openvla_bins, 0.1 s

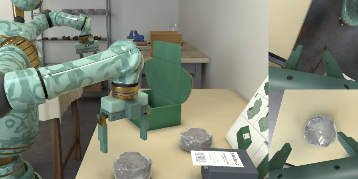R -24 129 760, -2 95 30, 81 -16 56, 110. L -216 -112 1477, 11 95 29, -97 16 -16, 50. Base. Camera 418, 0 -97 -25

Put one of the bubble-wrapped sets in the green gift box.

128 128 128 128 128 128 255 128 128 128 128 128 128 116 127 124 132
